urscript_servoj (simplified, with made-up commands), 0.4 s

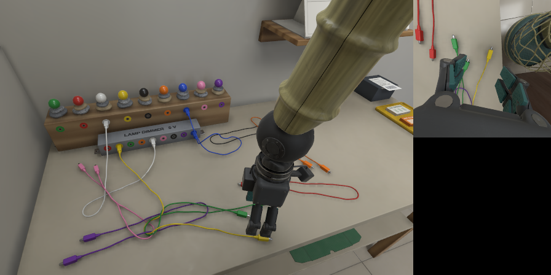R joints 154 12 -15 141 -22 -12 149, 455 -349 889, 0 0 -100, -56 83 0, 73. Torso joints 597. Base. Camera 371 -55 1351, 48 -58 -66, -75 -66 4
servoj([2.6863, 0.2151, -0.2534, 2.4553, -0.3802, -0.2103, 2.5991])
rq_move(90)
set_torso([0.597])
set_base([0.000, 0.000, 0.0000])

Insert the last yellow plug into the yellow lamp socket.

servoj([2.5572, 0.1960, -0.2480, 2.4745, -0.3775, -0.0641, 2.5767])
rq_move(201)
set_base([0.000, 0.000, -0.0001])
